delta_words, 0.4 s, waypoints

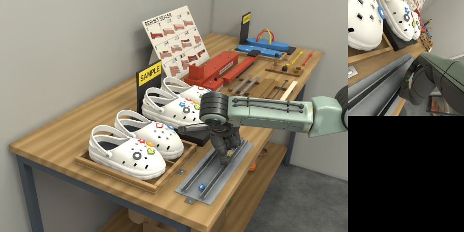R 172 642 932, 25 97 -5, 20 0 98, 4, tips 23 37 128, 25 69 130, 8 52 81, -14 50 72. Base. Camera 644, 1 47 88, 100 -2 0

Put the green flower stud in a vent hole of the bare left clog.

R right 4 near 3 tipaway 1 ccw 8 tipleft 11 close 2t500500500i500497499m500500501r500500500
